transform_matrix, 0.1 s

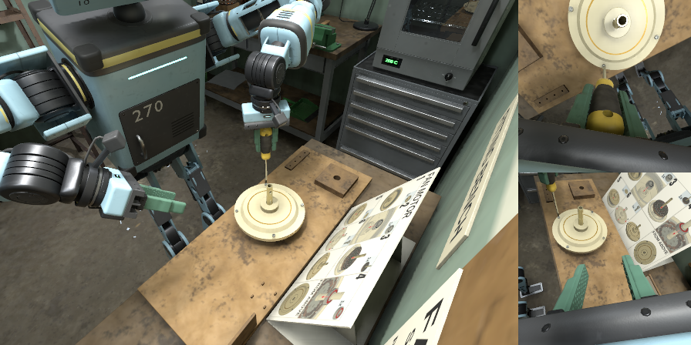R 447 -202 288, 34 70 -63, 93 -15 34, 46. L 406 103 220, 0 0 -100, -63 -78 0, 32. Base. Camera 807 -335 694, -50 51 -69, 73 69 -2
right matrix: -0.143 0.929 0.341 0.447 0.698 -0.149 0.700 -0.202 0.702 0.338 -0.627 0.288; gripper: 0.046
left matrix: 0.779 -0.627 0.001 0.406 -0.627 -0.779 -0.002 0.103 0.002 0.001 -1.000 0.220; gripper: 0.032
base: 0.000 0.000 0.000

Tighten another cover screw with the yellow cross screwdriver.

right matrix: -0.144 0.929 0.341 0.447 0.698 -0.150 0.700 -0.202 0.702 0.339 -0.627 0.289
left matrix: 0.982 -0.188 0.002 0.405 -0.188 -0.982 -0.001 0.104 0.002 0.001 -1.000 0.221; gripper: 0.000
